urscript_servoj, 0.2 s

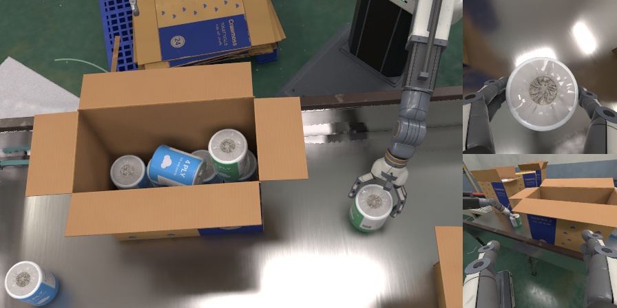R joints 32 96 192 67 -103 3, 644 -281 467, 31 86 -40, 93 -36 -3, 126, tips 0 -75 146, 12 74 147, -12 74 147. L joints 28 71 93 11 -40 75, 602 433 119, 51 14 -85, 32 -95 4, 104, tips 0 66 145, 12 -54 147, -12 -56 147. Torso joints 708. Camera 1153 542 1580, -25 -32 -91, -67 73 -7
servoj([0.5569, 1.6822, 0.192, 1.1732, -1.8057, 0.0574]) # right
rq_move(0) # right
set_thumb([0.000, -0.075, 0.146]) # right
set_index([0.012, 0.074, 0.147]) # right
set_middle([-0.012, 0.074, 0.147]) # right
servoj([0.4939, 1.2311, 0.093, 0.1930, -0.6930, 1.3027]) # left
rq_move(45) # left
set_thumb([0.000, 0.066, 0.145]) # left
set_index([0.012, -0.054, 0.147]) # left
set_middle([-0.012, -0.056, 0.147]) # left
set_torso([0.708])

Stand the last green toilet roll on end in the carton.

servoj([0.4943, 1.2564, 0.089, 0.1880, -0.7179, 1.3092]) # left
rq_move(72) # left
set_thumb([0.000, 0.054, 0.146]) # left
set_index([0.012, -0.049, 0.147]) # left
set_middle([-0.012, -0.048, 0.147]) # left
